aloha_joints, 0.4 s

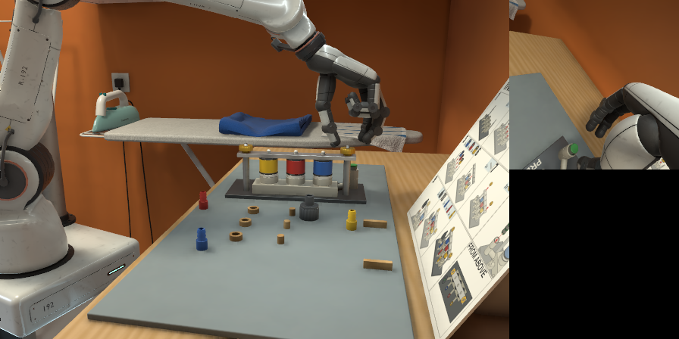R joints -41 10 93 -17 42 -10, 558 437 133, 11 -2 -99, 74 67 7, 45, tips 22 34 177, 33 99 178, 9 100 178, -14 57 93, -30 55 85. Torso joints 368. Base. Camera 872 -500 320, -49 83 -26, 86 50 -1
[-0.717, 0.180, 1.616, -0.289, 0.734, -0.173, 0.33, 0.022, 0.034, 0.177, 0.033, 0.099, 0.178, 0.009, 0.100, 0.178, -0.014, 0.057, 0.093, -0.030, 0.055, 0.085, 0.368, 0.000, 0.000, 0.000]

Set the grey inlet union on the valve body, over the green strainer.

[-0.553, 0.050, 1.712, -0.068, 0.817, -0.581, 0.33, 0.022, 0.034, 0.177, 0.033, 0.099, 0.178, 0.009, 0.100, 0.178, -0.014, 0.057, 0.093, -0.030, 0.055, 0.084, 0.368, 0.000, 0.000, 0.000]
